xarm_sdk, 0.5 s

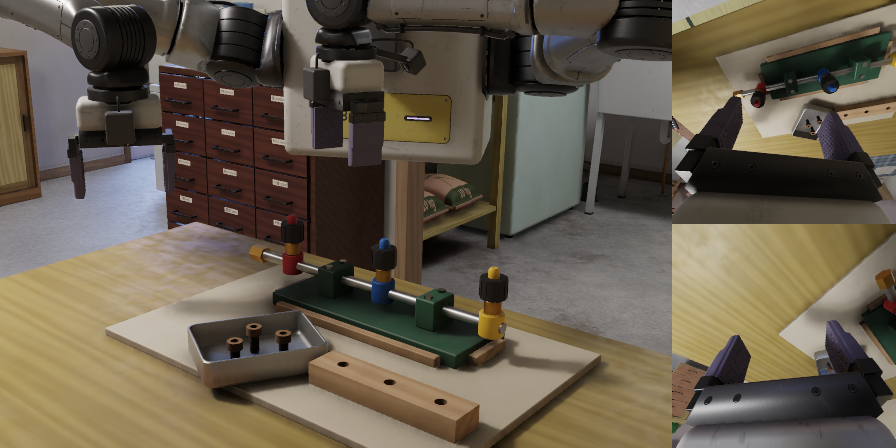R 407 -250 155, 0 0 -100, -45 89 0, 94. L 351 11 203, 0 0 -100, 78 62 0, 94. Base. Camera 1335 248 417, -93 -23 -29, -24 97 0
right.set_servo_cartesian([407.1, -249.8, 155.1, 180.0, 0.1, -153.0])
right.set_gripper_position(848)
left.set_servo_cartesian([350.5, 11.4, 202.9, -179.9, 0.2, 128.7])
left.set_gripper_position(849)
base.move(0.0, 0.0, 0.0)

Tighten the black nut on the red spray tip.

finish()
